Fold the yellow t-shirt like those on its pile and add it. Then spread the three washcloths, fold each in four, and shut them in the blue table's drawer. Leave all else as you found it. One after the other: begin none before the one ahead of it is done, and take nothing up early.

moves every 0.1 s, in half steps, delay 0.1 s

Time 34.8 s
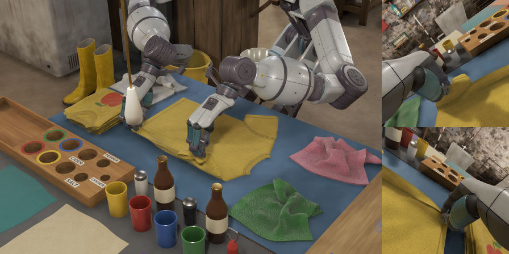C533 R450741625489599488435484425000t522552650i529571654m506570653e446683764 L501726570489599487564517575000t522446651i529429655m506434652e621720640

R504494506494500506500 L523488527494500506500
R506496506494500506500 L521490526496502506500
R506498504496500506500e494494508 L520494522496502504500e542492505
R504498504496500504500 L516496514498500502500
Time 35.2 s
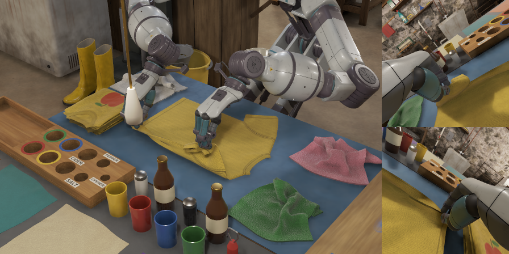C533 R451740626485597484436478426000t522552650i529571654m506570653e444683767 L505724575485597482564523573000t522446651i529429655m506434652e631719641

L508500508
hold
L498502500500500500500
hold
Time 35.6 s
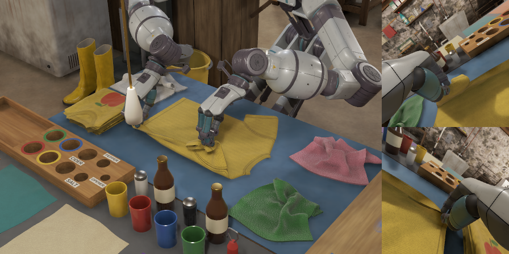C533 R451739626484597482436476427000t522552650i529571654m506570653e444683767 L506724576485597482564523573000t522446651i529429655m506434652e633719641

hold
hold
hold
L500500500
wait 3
R502500502498500502500 L506500506498500502500
L514502512496500504500
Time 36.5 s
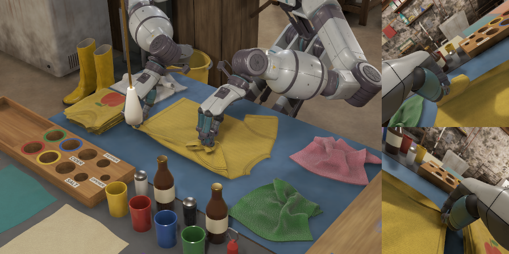C533 R451739626484597482436476427000t522552650i529571654m506570653e444683767 L506724576485597482564524573000t522446651i529429655m506434652e634719641

R506500506496500504500 L522502520496500506500
R508498506494500506500 L525502527496500506500
R510500508492500508500 L527506529494500508500
R508500508492500506500 L527508529492500508500
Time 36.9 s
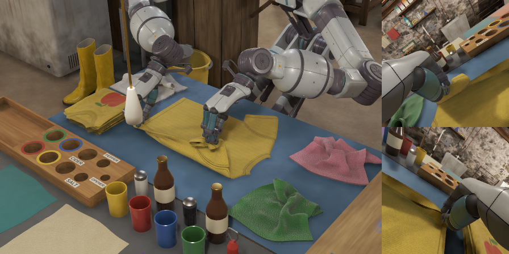C533 R452739627481596478437471428000t522552650i529571654m506570653e443684769 L511724581481596478563529572000t522446651i529429655m506434652e644718644

R510502508492500506500 L527512531492500506500
R508504508492500508500 L525516529494500506500
R508506508494500508500 L525522529494500508500
R508506508494500508500m500495498 L525528527494500508500e554482517
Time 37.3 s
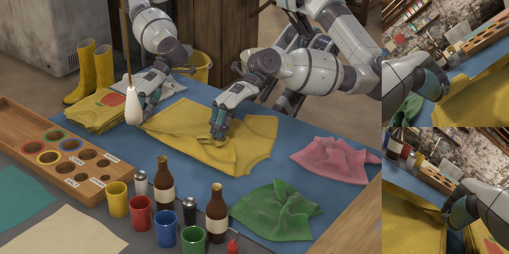C533 R454739629476593472439463430000t522552650i529571654m506570653e441686771 L516727587476593472561537571000t522446651i529429655m506434652e656716648

R508506506492500506500 L523530525494500506500
R508506506492500506500e496506508 L521530524494500506500
R508506506494500506500 L519532524492502506500
R508508506494500506500 L520532522492502506500
